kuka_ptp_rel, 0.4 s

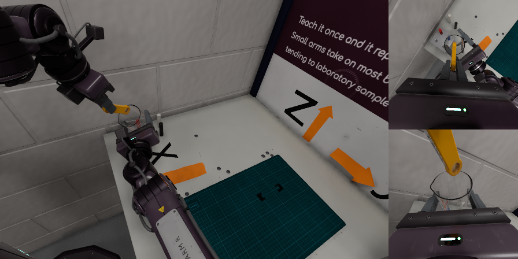R joints -15 113 18 138 5 -22 -97, 524 -121 950, 84 54 -7, 52 -75 42, 70. L joints 163 -10 -116 66 -74 62 -27, 443 -103 1061, 36 -9 -93, -24 -97 0, 14. Torso joints 436. Camera 149 -392 1378, 68 14 -72, 29 -95 9

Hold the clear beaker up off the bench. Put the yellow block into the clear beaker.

R: PTP_REL {A1 0.13, A2 -0.09, A3 -0.05, A4 0.09, A5 -0.07, A6 -0.02, A7 -0.02}
R: GRIP(61.3)
L: PTP_REL {A1 -6.35, A2 0.44, A3 1.46, A4 1.91, A5 3.07, A6 -7.38, A7 3.78}
L: GRIP(0.4)
